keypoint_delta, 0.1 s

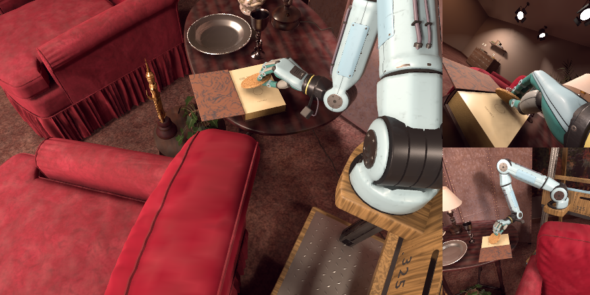R 91 728 758, -62 65 45, -52 -76 38, 2, tips 15 38 124, 21 56 125, 5 55 124, -12 52 121, -28 54 109. Camera 1413, -5 82 57, 100 6 0

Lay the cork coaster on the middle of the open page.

R506514496497497501501504497t499511497i500493497m500498499r500498499l500500500
